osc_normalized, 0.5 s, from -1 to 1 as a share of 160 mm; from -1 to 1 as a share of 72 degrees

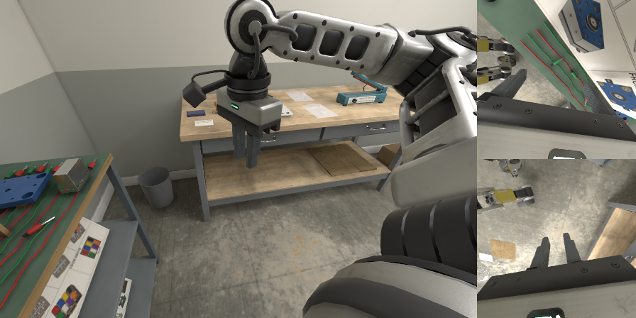R 335 -261 222, 0 0 -100, 100 -3 0, 27. L 477 255 151, 0 0 -100, 99 16 0, 110. Base. Head -40 36. Camera 107 -55 442, 62 -51 -59, -64 -77 0

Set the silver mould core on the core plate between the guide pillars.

[0.000, 0.000, 0.000, 0.000, 0.000, 0.000, 0.51, 0.000, 0.000, 0.000, 0.000, 0.000, 0.000, -1.00, 0.814, -0.100, -0.189, 0.000, 0.000]
